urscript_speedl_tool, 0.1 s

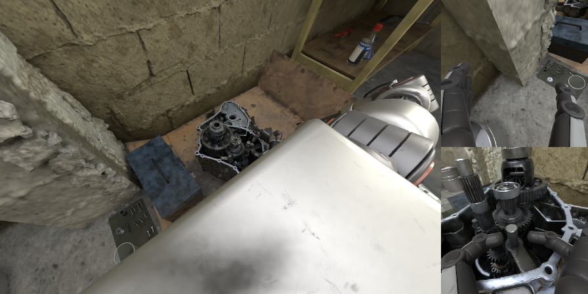R 152 664 420, -96 25 14, 14 -1 99, 33, tips 0 -25 128, 23 103 129, 0 26 129, -23 99 132. L -717 419 -86, 7 60 80, 92 28 -29, 126, tips 0 76 145, 23 -74 147, 0 -74 147, -23 -74 147. Base. Camera 922, 0 85 53, 100 0 0

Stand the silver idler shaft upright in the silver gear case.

speedl(in_tool([0.000, 0.000, 0.000, 0.00, 0.00, 0.00]), a=5) # right
rq_move(184) # right
set_thumb([0.000, 0.000, 0.000]) # right
set_index([0.000, 0.000, 0.000]) # right
set_middle([0.000, -0.011, -0.005]) # right
set_ring([0.000, 0.000, 0.000]) # right
speedl(in_tool([0.000, 0.000, 0.000, 0.00, 0.00, 0.00]), a=5) # left
rq_move(0) # left
set_thumb([0.000, 0.000, 0.000]) # left
set_index([0.000, 0.000, 0.000]) # left
set_middle([0.000, 0.000, 0.000]) # left
set_ring([0.000, 0.000, 0.000]) # left
set_base([0.000, 0.000, 0.00])
